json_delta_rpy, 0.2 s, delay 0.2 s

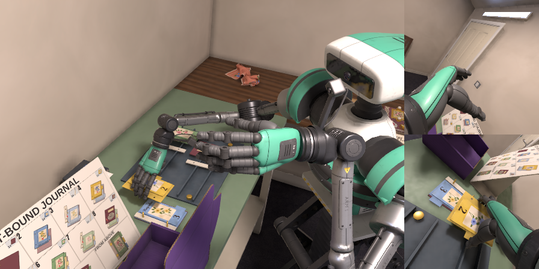R 516 -326 60, -1 -13 -99, 65 76 -10, 96, tips 0 6 125, 22 132 105, 4 132 108, -12 131 104, -30 123 86. L 500 179 609, 73 -67 -11, -68 -70 -22, 96, tips 15 12 123, 21 -106 124, 4 -106 125, -13 -107 122, -28 -104 102. Base. Camera 708 705 979, -27 -79 -56, -96 28 6

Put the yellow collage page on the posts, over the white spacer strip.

{"right": {"position": {"x": 0.2, "y": 0.1, "z": -0.3}, "rotation": {"roll": 0.1, "pitch": 0.3, "yaw": -0.1}}}
